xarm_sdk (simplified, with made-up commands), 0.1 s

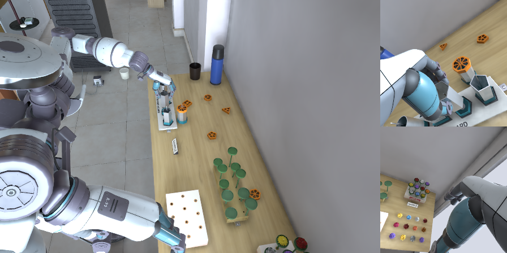R 407 -500 1447, 0 0 -100, 96 -27 0, 119, tips 21 -14 152, 30 130 154, 6 130 155. L 497 466 997, 0 0 -100, -100 -2 0, 38, tips 21 -29 153, 34 -88 154, 9 -88 154. Base. Camera 473 -688 1931, 10 68 -72, 99 -15 0
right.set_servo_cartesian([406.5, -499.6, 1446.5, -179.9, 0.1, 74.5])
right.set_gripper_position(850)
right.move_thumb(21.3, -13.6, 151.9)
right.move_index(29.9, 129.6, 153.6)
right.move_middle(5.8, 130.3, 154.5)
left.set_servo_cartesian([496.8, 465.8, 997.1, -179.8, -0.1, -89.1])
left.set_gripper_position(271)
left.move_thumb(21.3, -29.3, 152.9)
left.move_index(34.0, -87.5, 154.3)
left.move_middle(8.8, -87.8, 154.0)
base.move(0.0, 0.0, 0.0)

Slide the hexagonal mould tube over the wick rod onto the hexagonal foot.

right.set_servo_cartesian([406.5, -499.5, 1446.6, -179.9, 0.1, 74.5])
right.move_thumb(21.2, -13.5, 151.9)
right.move_index(30.0, 129.5, 153.6)
left.set_servo_cartesian([496.8, 465.8, 963.5, -179.6, -0.2, -89.1])
left.set_gripper_position(167)
left.move_thumb(23.9, -56.2, 145.5)
left.move_index(32.6, -74.2, 151.2)
left.move_middle(8.2, -75.5, 150.1)
base.move(-0.1, 0.2, 0.0)
